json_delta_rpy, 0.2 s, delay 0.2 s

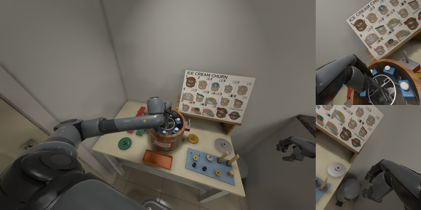R 537 -409 264, 1 -1 -100, 100 -1 1, 26, tips 16 25 123, 25 68 125, 6 68 125, -13 40 66. L 566 156 248, 12 -6 -99, -99 -6 -11, 0, tips 16 -36 123, 24 -57 126, 6 -50 123, -14 -43 56. Base. Camera 127 33 745, 68 29 -67, 39 -92 0

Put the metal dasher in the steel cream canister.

{"left": {"position": {"x": 0.4, "y": -0.1, "z": -17.1}}}
